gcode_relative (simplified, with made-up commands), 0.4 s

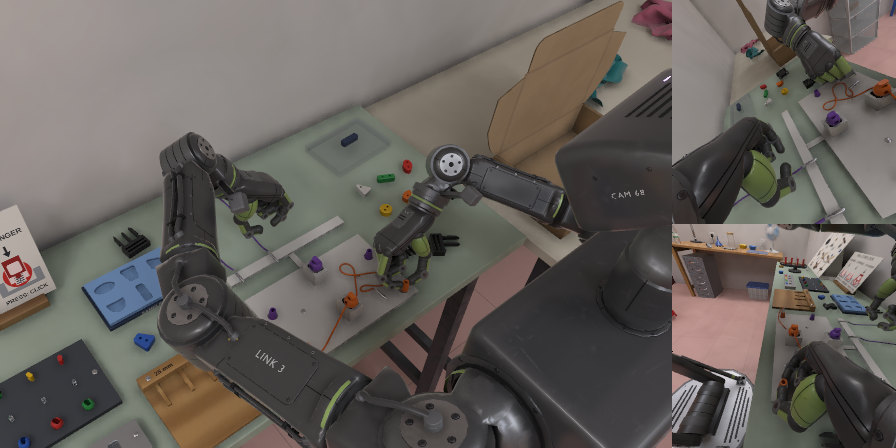R 350 -103 16, -47 16 -87, 30 95 2, 2, tips 18 33 106, 19 57 108, 7 44 66, -10 41 59, -22 41 54. L 565 30 56, -12 -3 -99, 1 100 -3, 6, tips 17 -32 107, 18 -63 108, 6 -43 74, -10 -40 66, -21 -39 59. Base. Camera -49 461 901, 48 -47 -74, -63 -77 8

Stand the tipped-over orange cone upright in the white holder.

T1 G91 G1 X0.2 Y0.5 Z-2.7 A0.0 B0.0 C0.0 S0.0
T1 M100 (index) -0.5 1.1 0.7
T1 M100 (middle) 0.0 0.0 1.1
T2 G91 G1 X0.0 Y0.0 Z0.0 A0.0 B0.0 C0.0 S6.5
